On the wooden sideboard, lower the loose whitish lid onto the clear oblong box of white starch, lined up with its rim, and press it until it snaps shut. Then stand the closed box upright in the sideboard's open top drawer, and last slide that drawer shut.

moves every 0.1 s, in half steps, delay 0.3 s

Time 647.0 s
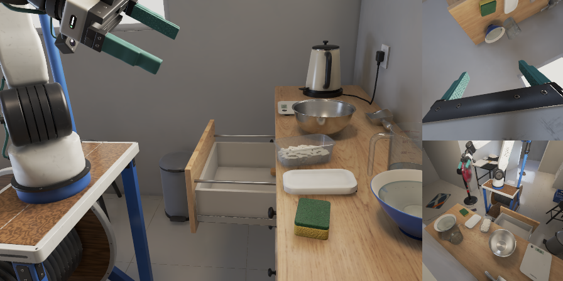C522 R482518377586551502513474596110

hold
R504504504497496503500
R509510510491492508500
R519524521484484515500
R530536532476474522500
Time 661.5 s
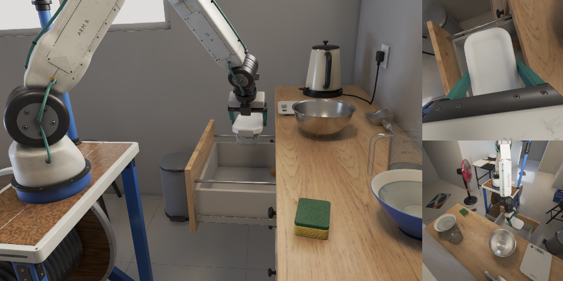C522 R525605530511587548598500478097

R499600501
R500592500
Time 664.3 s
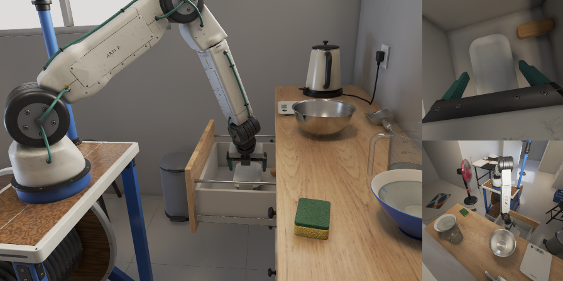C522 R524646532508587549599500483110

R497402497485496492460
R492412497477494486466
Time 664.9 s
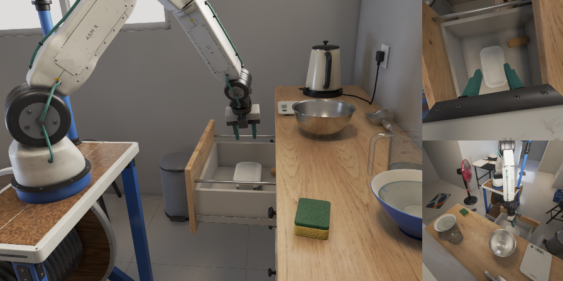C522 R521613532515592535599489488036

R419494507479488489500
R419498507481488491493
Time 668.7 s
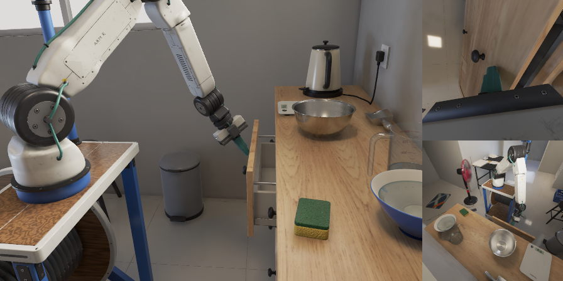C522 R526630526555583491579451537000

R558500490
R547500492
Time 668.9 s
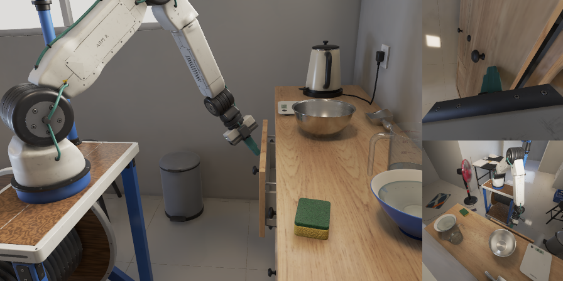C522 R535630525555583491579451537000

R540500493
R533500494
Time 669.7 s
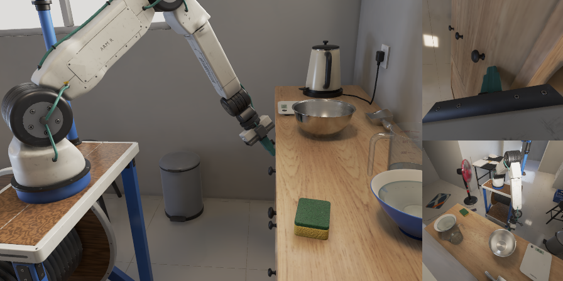C522 R547630523556583491579451538000

hold
R496498501
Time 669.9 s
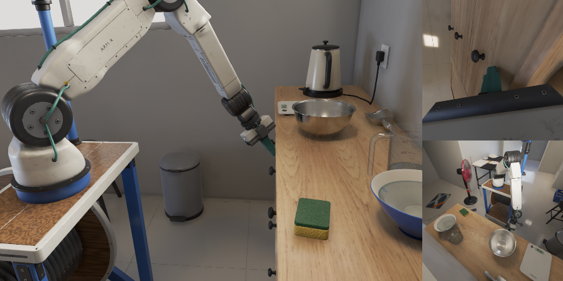C522 R548630523555583491579451537000

R470494506500500497514
R437486512500500500500
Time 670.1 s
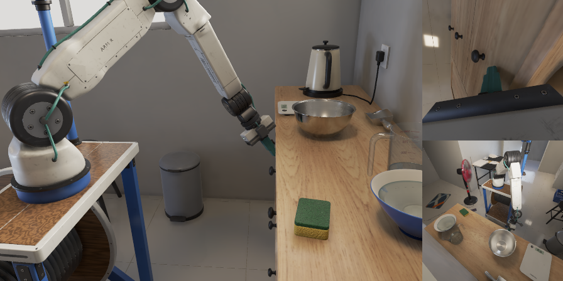C522 R548630523555583491579452537000

R419476515500500500540
R419464515500500500540
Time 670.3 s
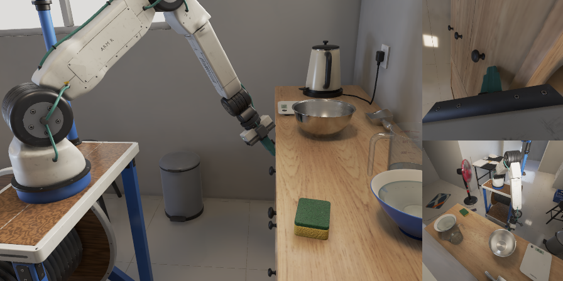C522 R546630522556582491579451537000

R426456514500500500540
R437458509499500501540
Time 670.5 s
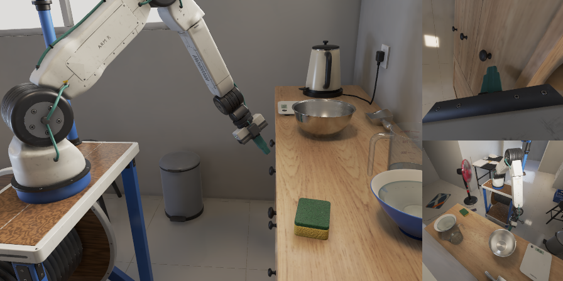C522 R539628524556583491579451537000

R449464506499500501540
R462472505501500501540
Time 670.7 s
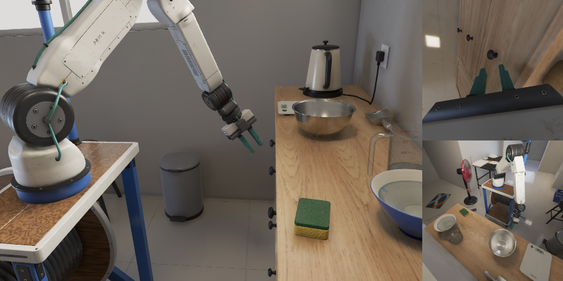C522 R530624526556582491579451537040

R472480504501500501530
R484488504
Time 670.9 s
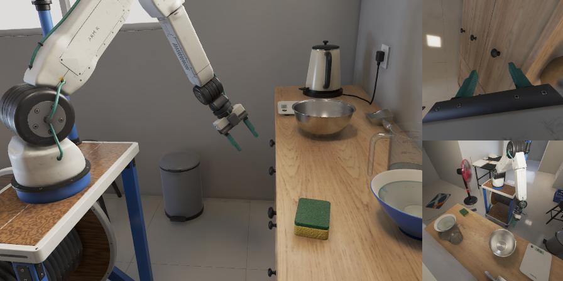C522 R523619527556582490579451538079

hold
hold
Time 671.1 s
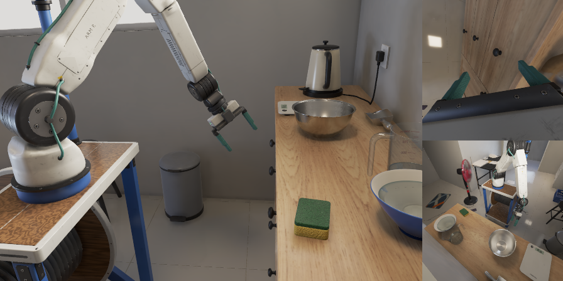C522 R519616527555583491579451537110

hold
hold
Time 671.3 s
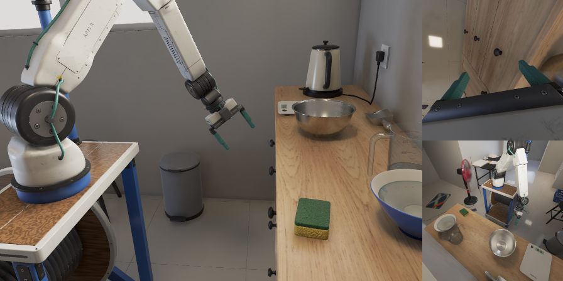C522 R518615528555583491579451537110

hold
hold
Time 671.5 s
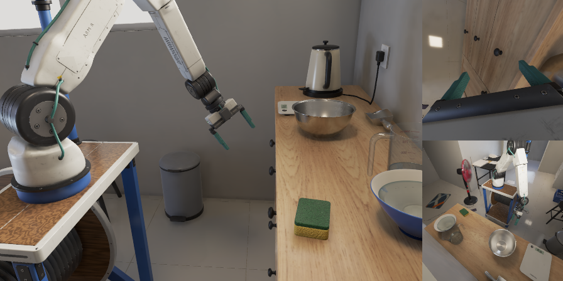C522 R518615528555583491579451537110

hold
hold
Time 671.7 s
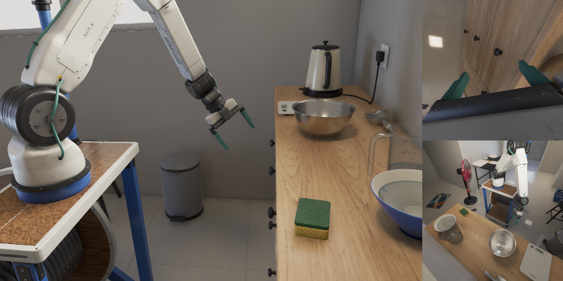C522 R518615528555583491579451537110

hold
hold
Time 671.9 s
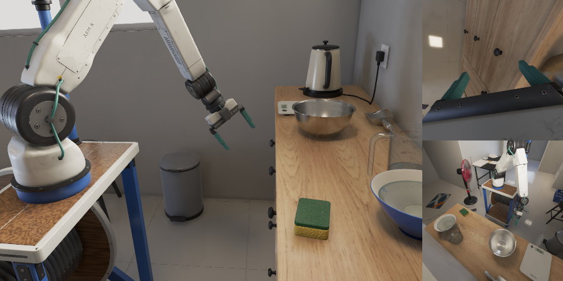C522 R518615528555583491579451537110

hold
hold
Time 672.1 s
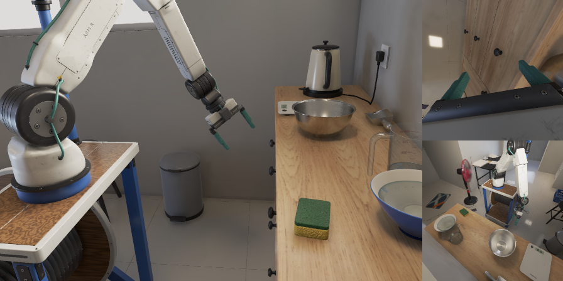C522 R518615528555583491579451537110

done
